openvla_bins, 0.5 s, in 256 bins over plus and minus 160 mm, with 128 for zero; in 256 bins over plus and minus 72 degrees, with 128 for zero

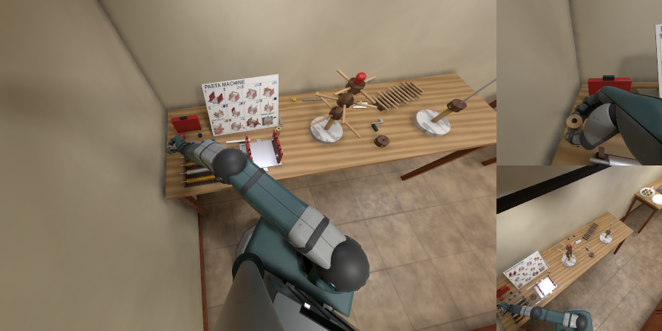R -414 -90 912, -74 34 58, -6 -90 44, 23, tips 15 27 124, 24 65 126, 6 65 125. Base. Camera 1736, 0 -43 -90

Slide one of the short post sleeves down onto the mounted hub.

198 75 80 126 130 144 21 128 129 128 128 128 128 128 128 128 128 128 128
